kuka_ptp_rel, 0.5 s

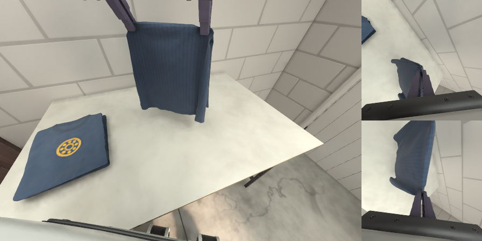R joints 130 1 -92 64 -90 94 -21, 572 2 424, 61 -10 -79, 78 -11 61, 5. L joints 108 37 -61 79 75 -101 -60, 607 234 422, 60 -9 -79, 78 -12 61, 7. Torso joints 312. Base. Head 8 46. Camera 150 11 483, 69 10 -72, 14 -99 0

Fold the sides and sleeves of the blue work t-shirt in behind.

R: PTP_REL {A1 -0.04, A2 -0.21, A3 -0.01, A4 -0.21, A5 -0.01, A6 -0.03, A7 0.02}
R: GRIP(4.2)
L: PTP_REL {A1 0.07, A2 0.01, A3 0.03, A4 -0.19, A5 0.00, A6 -0.05, A7 -0.20}
L: GRIP(6.3)
SET_base({forward 0.0, left 0.0, turn_left 0.01})
